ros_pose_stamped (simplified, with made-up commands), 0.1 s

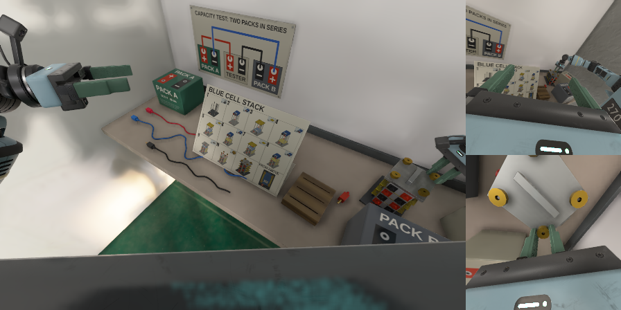R 413 -636 146, 1 0 -100, 100 3 1, 23. L 456 192 455, 32 -94 -7, -92 -33 23, 110. Base. Camera 95 -3 636, 66 -2 -76, -4 -100 0
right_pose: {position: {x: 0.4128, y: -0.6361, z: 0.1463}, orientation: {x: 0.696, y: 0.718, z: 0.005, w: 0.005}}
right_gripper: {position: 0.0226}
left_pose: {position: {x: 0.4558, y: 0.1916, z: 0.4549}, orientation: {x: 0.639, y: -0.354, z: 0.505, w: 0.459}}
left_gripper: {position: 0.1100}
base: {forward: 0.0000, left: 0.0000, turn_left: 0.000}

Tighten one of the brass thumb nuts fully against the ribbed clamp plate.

right_pose: {position: {x: 0.4118, y: -0.6350, z: 0.1453}, orientation: {x: 0.693, y: 0.721, z: 0.004, w: 0.006}}
right_gripper: {position: 0.0131}
left_pose: {position: {x: 0.4554, y: 0.1919, z: 0.4550}, orientation: {x: 0.639, y: -0.354, z: 0.506, w: 0.459}}
